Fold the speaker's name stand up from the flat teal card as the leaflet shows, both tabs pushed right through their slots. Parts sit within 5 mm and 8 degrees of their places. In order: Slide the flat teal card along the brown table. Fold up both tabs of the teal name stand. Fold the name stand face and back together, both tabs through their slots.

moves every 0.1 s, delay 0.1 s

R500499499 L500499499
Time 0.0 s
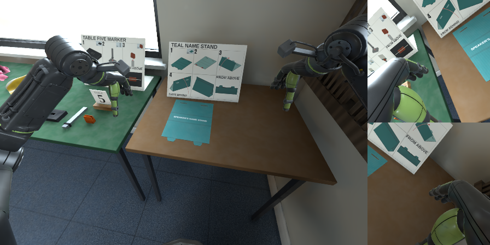C544 R578569354499600500514500599096t515488623i521606624m504606625r487607622l472604602e614563280 L447578360500600501486501401096t515512623i521394624m504394625r487393622l472396602e392573299

B500502498
B498509493
B497518487
B495527480
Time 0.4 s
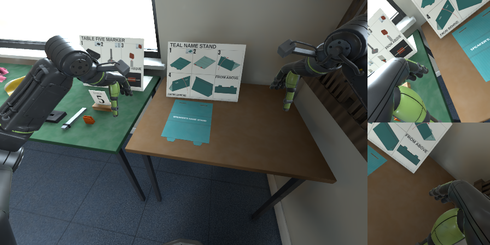C544 R577570354499600499513501599096t515488623i521606624m504606625r487607622l472604602e614563280 L446578360500600500486500401096t515512623i521394624m504394625r487393622l472396602e391573298

B494536474
B493544469
B493550464
B492555459
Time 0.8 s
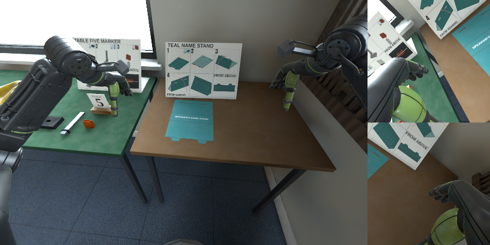C544 R577569354499600500513501599096t515488623i521606624m504606625r487607622l472604602e616563282 L446578360500600501486501401096t515512623i521394624m504394625r487393622l472396602e393573297

B491560456
B491563453
B491565452
B491567451
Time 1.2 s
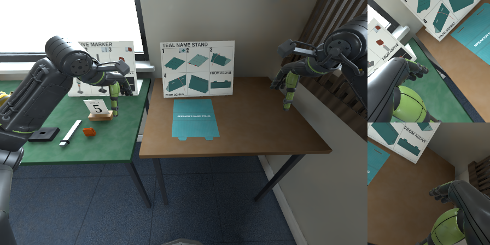C544 R577570354499600500514501599096t515488623i521606624m504606625r487607622l472604602e614563280 L447578360500600501486501401096t515512623i521394624m504394625r487393622l472396602e392573299

B491567451
B491566452
B491562455
B491558457
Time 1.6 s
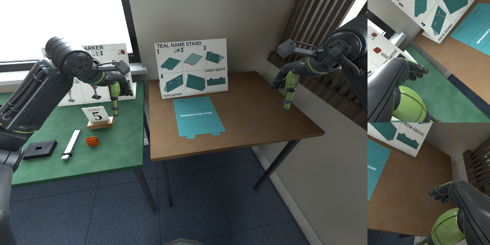C544 R578569354499600500514501599096t515488623i521606624m504606625r487607622l472604602e617563282 L447578360500600501486501401096t515512623i521394624m504394625r487393622l472396602e395573297

B492553461
B493547465
B494540471
B495532476
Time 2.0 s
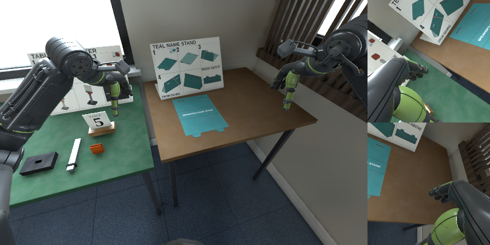C544 R578569354499600500514500599096t515488623i521606624m504606625r487607622l472604602e617563281 L447578360501600501486501401096t515512623i521394624m504394625r487393622l472396602e395573298

B496523483
B497514489
hold
hold
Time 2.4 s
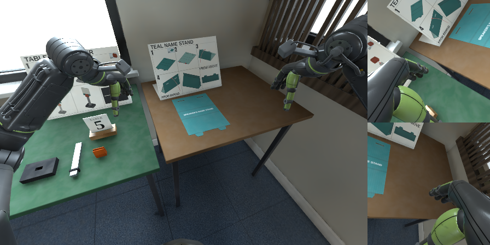C544 R578569354499600500514501599096t515488623i521606624m504606625r487607622l472604602e616563280 L447578360501600501486501401096t515512623i521394624m504394625r487393622l472396602e394573299

hold
hold
hold
hold
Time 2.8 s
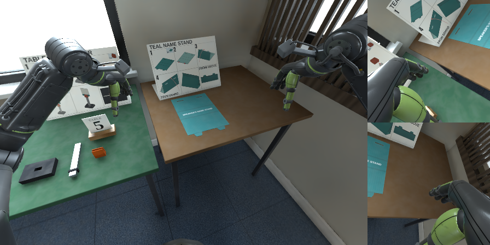C544 R577570354499600499514501599096t515488623i521606624m504606625r487607622l472604602e614563280 L447578360500600501486501401096t515512623i521394624m504394625r487393622l472396602e392573299

hold
hold
hold
Li499500500m500507500r500502500
Li497500500m500533494r500520501l501508504
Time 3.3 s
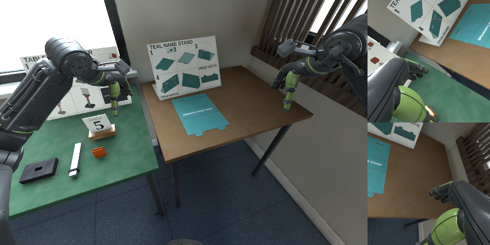C544 R578570354499600500514501599096t515488623i521606624m504606625r487607622l472604602e614563280 L447578360500600501486501401096t515512623i521394624m504394625r487393622l472396602e392573299

Li495500500m501556473r501552487l503537506
Li495500500m502552456r502563458l507561486
Lm502529460r502544447l507555457
Lm501509477r502516459l505528452
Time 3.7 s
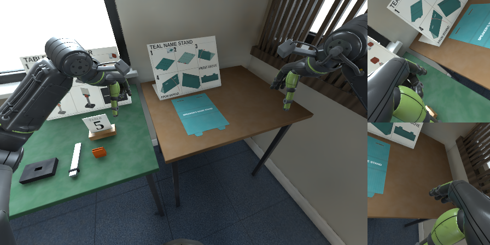C544 R578570354499600500514501599096t515488623i521606624m504606625r487607622l472604602e614563280 L447578360500600501486501401073t515512623i516395624m505453592r489454596l475447601e392573299

Lm501503492r501502485l501504471
Lm500501494l500499491
Lm500500496r500500498l500500498
Rm500498500 Lr500500498l500500498
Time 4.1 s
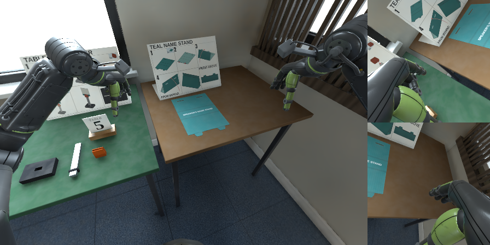C544 R578570354499600500514501599096t515488623i521606624m504606625r487607622l472604602e614563280 L447578360500600501486501401071t515512623i515395624m506457576r490461570l479461561e392573299

Ri498500500m500481499r500489501l500498501 Lr500500498
Ri496500500m500456485r500458494l502476507 Lr500500498
Ri495500500m502444462r502436467l506446496
Rm502457456r503448447l507438468 Lr500499499
